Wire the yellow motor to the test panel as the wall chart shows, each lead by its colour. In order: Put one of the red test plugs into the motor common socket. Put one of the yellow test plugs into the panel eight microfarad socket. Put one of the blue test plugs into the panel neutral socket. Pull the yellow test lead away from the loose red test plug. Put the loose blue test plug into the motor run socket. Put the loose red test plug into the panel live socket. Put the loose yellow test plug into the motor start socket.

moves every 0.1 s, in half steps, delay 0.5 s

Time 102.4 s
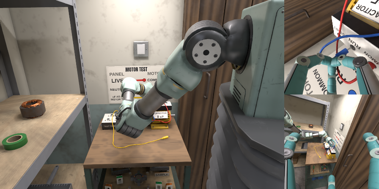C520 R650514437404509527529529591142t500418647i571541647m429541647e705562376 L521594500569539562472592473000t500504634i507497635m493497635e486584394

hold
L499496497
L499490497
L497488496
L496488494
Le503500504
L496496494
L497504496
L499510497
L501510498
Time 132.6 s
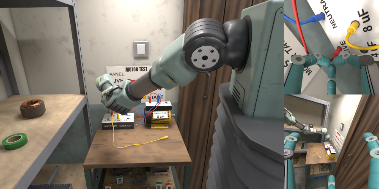C520 R650513437404509527529529591142t500418647i571541647m429541647e705562376 L448618505499584554505554416012t500515632i513493632m488493632e476566407

L504484482
L504476473t500495500i497502500m504502500
L506468463t500493497i493504496m508504495
L514462451500498500500t500497500i498501500m503501500
L530462441497492492500t500496498i493504496m507504496
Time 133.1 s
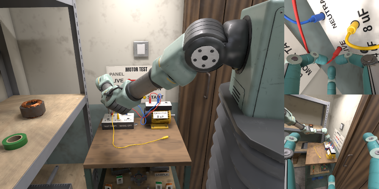C520 R650514437404509527529529591142t500418647i571541647m429541647e705562376 L448618505499584554505554416021t500519632i516491632m484491633e476567407

L547466434493482481500t500489493i485508489m515509489e485520442
L559472431489470471500t500499499i497502499m503502499
L568480430487460463500t500505504i505497505m494496505
L574486433483454457500
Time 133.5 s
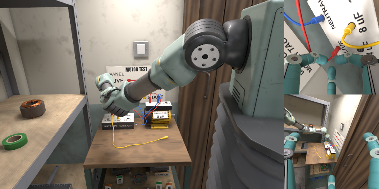C520 R650514437404509527529529591142t500418647i571541647m429541647e705562376 L449616501499584554505554416013t500515631i513493631m488493630e473568401

L575492434481450456500
L574496437479448455500
L575498440477446456500
L573502444476446458500
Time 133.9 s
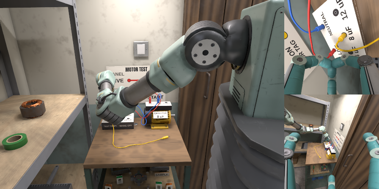C520 R650513437404509527529529591142t500418647i571541647m429541647e705562376 L455611492501586552518551416001t500511629i507496628m493497628e470571392

L572502446473446459500e501506485
L573504448473446459500
L573506448472446460500
L573508448471444462500
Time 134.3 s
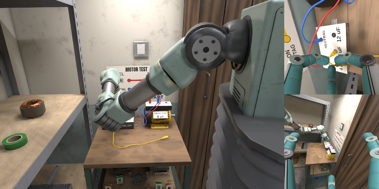C520 R650514437404509527529529591142t500418647i571541647m429541647e705562376 L466610482509589544549535420013t500515633i512493633m487493633e469573386

L572510450471444464500
L572512450468444465500
L573514453467444467500e497500492
L573516453464446468500e501502494
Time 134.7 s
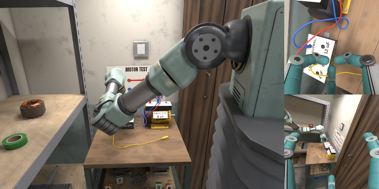C520 R650513437404509527529529591142t500418647i571541647m429541647e705562376 L476611474516592537573514433014t500515633i513493633m487492633e469573384

L575520453463446470500e504506495
L575522453463446470500e504506495
L574526455463446471500e506508496
L572530461465448475500e510512498
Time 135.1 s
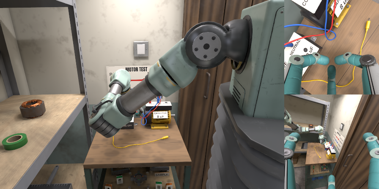C520 R650514437404509527529529591142t500418647i571541647m429541647e705562376 L487613467524593528589490456014t500515633i513493633m487492633e468573381

L567534465467454480500e517518501
L561538474476466484500
L551540482485480491500
L536532490492490494500
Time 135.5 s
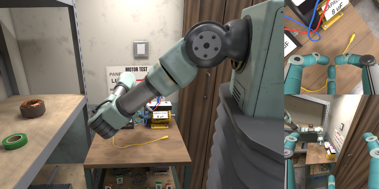C520 R650514437404509527529529591142t500418647i571541647m429541647e705562376 L500616459534592518594467491014t500515633i513493633m487492633e468574379

hold
hold
L502500496
hold
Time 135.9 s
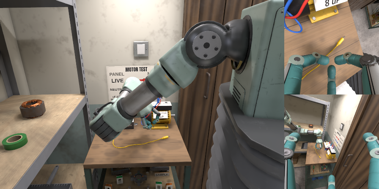C520 R650514437404509527529529591142t500418647i571541647m429541647e705562376 L510622453540591511589459519014t500515633i513493633m487492633e470577378

hold
hold
L515528501
L531558506e549542508
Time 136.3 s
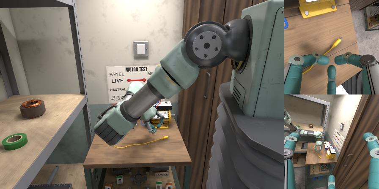C520 R650514437404509527529529591142t500418647i571541647m429541647e705562376 L514626453541591510588457522014t500515633i513493633m487492633e472579378

L545586508499502502500e571556509
L547590509e575558509
L537570506
L521548503
L509522500502500501500
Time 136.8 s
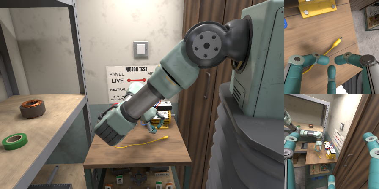C520 R650514437404509527529529591142t500418647i571541647m429541647e705562376 L514627453541590510588457522014t500515633i513493633m487492633e472579378

hold
L499502497
Lt500497501i496502500m504502500
Lt500496501
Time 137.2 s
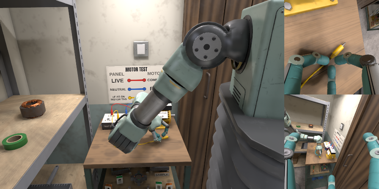C520 R650514437404509527529529591142t500418647i571541647m429541647e705562376 L521640454541591509588458522014t500515633i513493633m487492633e482587379

L501502498t500496501i496503500m504503500
L501500498t500496501i495503500m504503500
Lt500496501m504503500
Lt500496501i495502500m505502500
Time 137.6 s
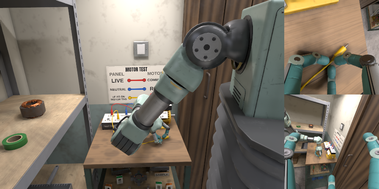C520 R650513437404509527529529591142t500418647i571541647m429541647e705562376 L521642454541591510588458521012t500514632i512493633m488493633e484588379

Lt500495500i495503499m505503499
Lt500495500i494503499m506503499
Lt500494499i493504498m507504498
Lt500497498i496502497m503502497
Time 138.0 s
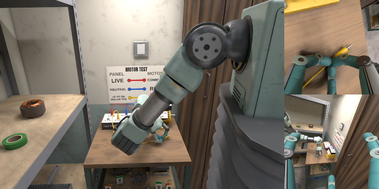C520 R650514437404509527529529591142t500418647i571541647m429541647e705562376 L521642454541591510588458521001t500508632i507496633m492496633e485588379

Lt500491493i488507490m512507490
L501498498t500483486i478512478m522512478
L501492498t500477478i471516465m529516465
L501480498t500475476i469517461m531517461
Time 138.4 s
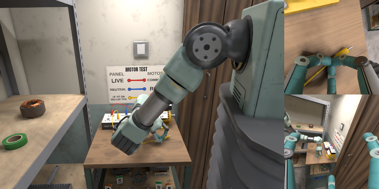C520 R650514437404509527529529591142t500418647i571541647m429541647e705562376 L521642454541591510588458521000t500506635i507496636m493496636e484588379

L501466498t500476476m531517462
L499450497i469517462
L500442496
L500452496
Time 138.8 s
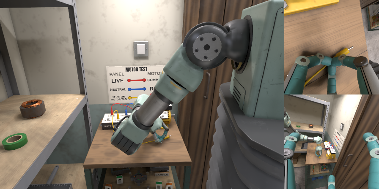C520 R650514437404509527529529591142t500418647i571541647m429541647e705562376 L521642454541591510588458522000t500505634i507497635m493497635e484588379

L501468498
hold
hold
hold
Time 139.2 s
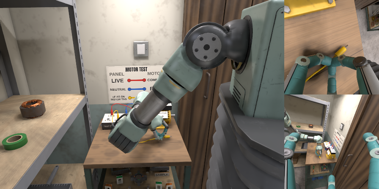C520 R650514437404509527529529591142t500418647i571541647m429541647e705562376 L521636454541591510588458522000t500504634i507497635m493497634e481586380

hold
L501480498506504505500e502500501
L502462501514510509500e496496503
L504442506522518515500e491490505
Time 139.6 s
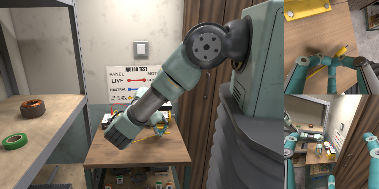C520 R650514437404509527529529591142t500418647i571541647m429541647e705562376 L521633454541591510588458522000t500504634i507497635m493497634e479584380

L505432513528522520500e486486511
L508424521532528526500e486482520
L510420527536532532500e489482528
L511418532538536536500e494482537
L512420536539538538500e498484541
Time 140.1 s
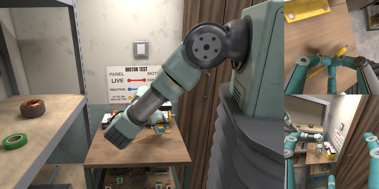C520 R650514437404509527529529591142t500418647i571541647m429541647e705562376 L521631454539591511589459519000t500504634i507497635m493497634e479584380

L513422539539538540500e504486548
L514424542538538542500
L513428544535536543500
L514430544534536545500
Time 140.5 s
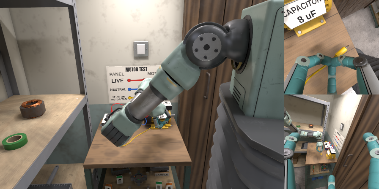C520 R650513437404509527529529591142t500418647i571541647m429541647e705562376 L522619458529593523596471498000t500504634i507497635m493497634e476581383

L514432546533536547500
L514434546530536549500
L514438546529534551500
L515440547528534553500
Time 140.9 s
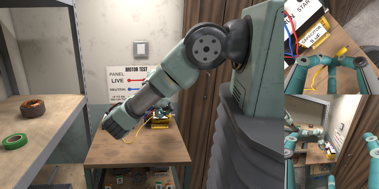C520 R650514437404509527529529591142t500418647i571541647m429541647e705562376 L524609464517592536597491478000t500504634i507497635m493497634e476579388

L515442549526532552500
L515444549525532554500
L514448551523530555500
L516452552522528557500
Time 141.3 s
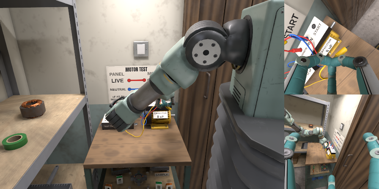C520 R650514437404509527529529591142t500418647i571541647m429541647e705562376 L525599471503587550590519460000t500504634i507497635m493497634e478577396

L516456552521526559500
L516462552520524560500
L516470552518524561500
L516484552517522559500
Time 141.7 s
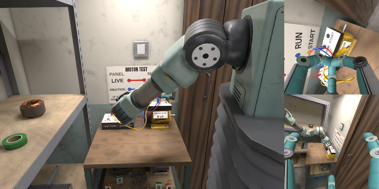C520 R650514437404509527529529591142t500418647i571541647m429541647e705562376 L527589481489576564570552450000t500504634i507497635m493497634e483574406

L515506549514518551500
L511528543510514540500
L507546532506508525500e507492514
L504552520e504496506
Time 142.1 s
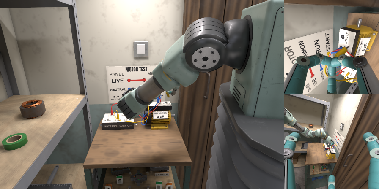C520 R650514437404509527529529591142t500418647i571541647m429541647e705562376 L529583488478565573547572449000t500504634i507497635m493497634e487573412

L501542507502502505500
hold
hold
hold
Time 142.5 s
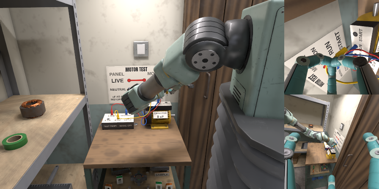C520 R650514437404509527529529591142t500418647i571541647m429541647e705562376 L532583497469550581517586452000t500504634i507497635m493497634e490571417

hold
hold
hold
L498498499
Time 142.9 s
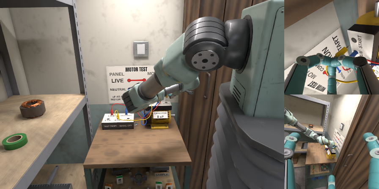C520 R650514437404509527529529591142t500418647i571541647m429541647e705562376 L532590499468548581513587453000t500504634i507497635m493497634e490571417

hold
hold
hold
L500504496508498502500
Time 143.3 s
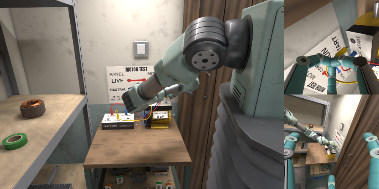C520 R650514437404509527529529591142t500418647i571541647m429541647e705562376 L532590499468548581513587453000t500504634i507497635m493497634e490571417

L500512496514498502500
L501520494514498502500
L500520496
L500520496
L501518498503500499500
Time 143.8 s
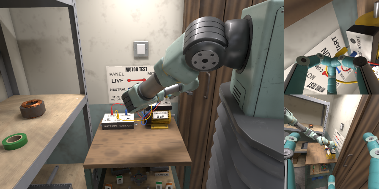C520 R650514437404509527529529591142t500418647i571541647m429541647e705562376 L532590499468548582513588454000t500504634i507497635m493497634e490571417

hold
hold
L499500497
hold
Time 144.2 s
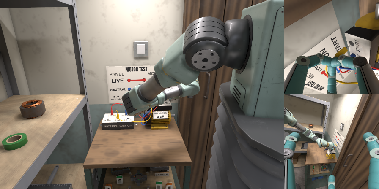C520 R650514437404509527529529591142t500418647i571541647m429541647e705562376 L532593499467543584512590459000t500504634i507497635m493497634e490572415

hold
L498500499493500497500
L498502499485500495500
L497502501474500490500
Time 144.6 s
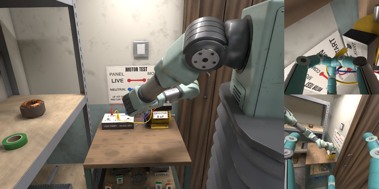C520 R650514437404509527529529591142t500418647i571541647m429541647e705562376 L532595499467542584513591460000t500504634i507497635m493497634e490573415

L498502499465500486500e505482522
L497502501459500483500
L497502501458500482500
L497504501456500481500
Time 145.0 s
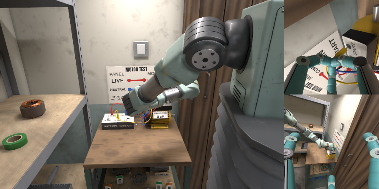C520 R650514437404509527529529591142t500418647i571541647m429541647e705562376 L532595499467544583514590458000t500504634i507497635m493497634e490573415

L499504502456500481500
L500504500456500481500
L499502502458500482500
L498510499468500487500
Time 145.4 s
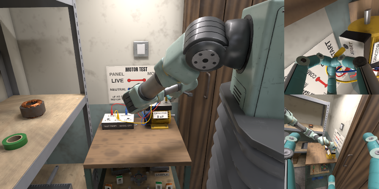C520 R650514437404509527529529591142t500418647i571541647m429541647e705562376 L532596499471561573520579442000t500504634i507497635m493497634e491570418

L499520497
L500528496
L500534496
L500538496t500477477
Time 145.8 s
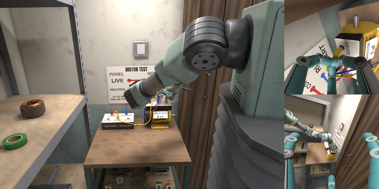C520 R650514437404509527529529591142t500418647i571541647m429541647e705562376 L532596499477578558526562426000t500504634i507497635m493497634e492567422

L498542495
L500536496
L500534496496502500500t500479480i471517467m529517467
L500534496t500482482i473516471m527516471
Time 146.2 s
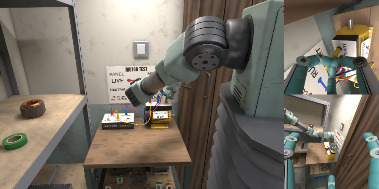C520 R650513436404509527529529591142t500418647i571541647m429541647e705562376 L532598499479583552528556422000t500504633i507496634m493497634e493567423

Lt500484485i475515475m525515476
Lt500486488i478514480m522513480
Lt500489490i480512484m519512484
L500530496t500491493i484510488m516510488
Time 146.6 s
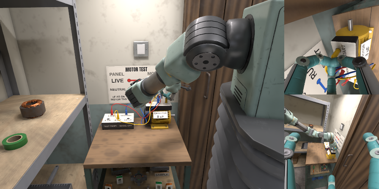C520 R651513436404509527529529591142t500418647i571541647m429541647e705562376 L532599499479582553528557423000t500503633i507496634m493496634e493567422

L500520496t500494495i487509491m513508491
L499508497t500497497i490507494m509506494
L499496497i491507495m509507495
L499486497i491507494
L499482497t500495496i490508493m510507493
L499482497i489508493m511507493
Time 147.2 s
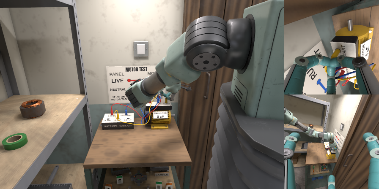C520 R650514436404509527529529591142t500418647i571541647m429541647e705562376 L532599499479583553528556422000t500502633i507495634m493495634e493567422

L499486497t500493495i488508492m512507492
L499488497i488507491
Lt500497496i493505493m508504493
Lt500504498i500500496m500500496
